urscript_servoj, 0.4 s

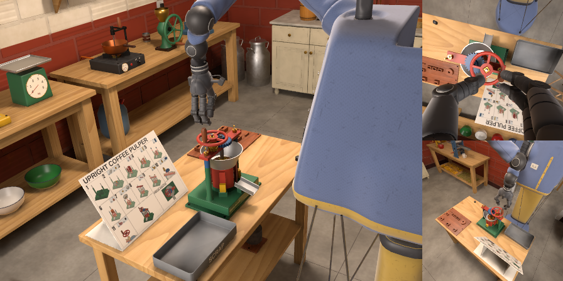R joints 122 27 -118 126 -69 17 87, 592 -110 396, -2 -10 -99, -12 99 -10, 30, tips 0 -27 176, 15 26 178, -15 25 178. Torso joints 800. Base. Camera -178 1094 1057, 47 -75 -47, -86 -50 -6
servoj([2.1333, 0.4752, -2.0669, 2.2041, -1.2083, 0.3004, 1.5191])
rq_move(205)
set_thumb([0.000, -0.027, 0.176])
set_index([0.015, 0.026, 0.178])
set_middle([-0.015, 0.025, 0.178])
set_torso([0.800])
set_base([0.000, 0.000, 0.0000])

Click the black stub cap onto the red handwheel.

servoj([2.1206, 0.6409, -2.1560, 2.3098, -1.2006, 0.1862, 1.4335])
rq_move(204)
set_base([0.000, 0.000, 0.0004])
